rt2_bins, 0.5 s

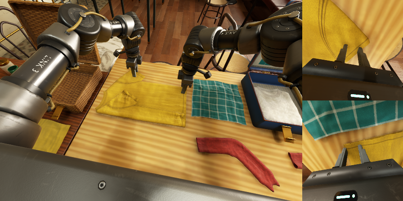R 600 -82 17, 0 0 -100, -100 2 0, 34. L 675 206 16, 0 0 -100, 100 -2 0, 32. Base. Head 10 55. Camera 121 12 554, 56 10 -82, 17 -98 0

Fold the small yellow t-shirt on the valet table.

0 128 128 123 130 128 128 182 128 128 124 128 128 128 181 128 128 128 128 128
